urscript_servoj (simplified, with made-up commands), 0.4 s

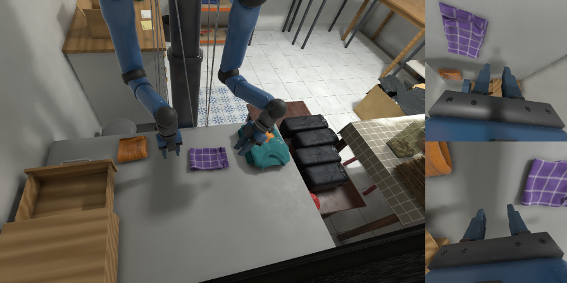R joints -28 -8 113 0 -103 12, 358 -69 121, 4 2 -100, -27 96 0, 45. L joints 25 -13 121 36 -103 -92, 384 217 179, 27 -51 -82, 95 27 15, 27. Torso joints 777. Base. Camera 854 -11 900, -58 13 -81, 9 99 10
right: servoj([-0.4921, -0.1346, 1.9713, -0.0068, -1.7918, 0.2147])
right: rq_move(133)
left: servoj([0.4395, -0.2214, 2.1086, 0.6296, -1.8018, -1.6070])
left: rq_move(183)
set_torso([0.777])
set_base([0.000, 0.000, 0.0000])

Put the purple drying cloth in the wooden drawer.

right: servoj([-0.7019, -0.0727, 1.7880, 0.0307, -1.6797, 0.6209])
right: rq_move(134)
set_base([0.000, 0.000, -0.0005])
